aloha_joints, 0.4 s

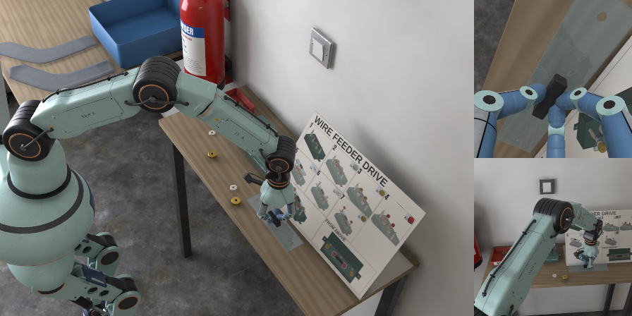R joints 34 50 72 6 52 -42, 492 -355 50, 0 0 -100, 100 7 0, 8, tips 0 -16 145, 5 8 142, -6 8 142. Torso joints 269. Base. Camera -75 -1178 1361, 32 60 -73, 88 -47 1
[0.600, 0.874, 1.248, 0.099, 0.902, -0.726, 0.06, 0.000, -0.016, 0.145, 0.005, 0.008, 0.142, -0.006, 0.008, 0.142, 0.269, 0.000, 0.000, 0.000]

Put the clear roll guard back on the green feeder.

[0.481, 0.691, 1.451, 0.081, 0.871, -0.597, 0.00, 0.000, 0.003, 0.135, -0.009, -0.005, 0.131, 0.007, -0.004, 0.132, 0.269, 0.000, 0.000, 0.000]
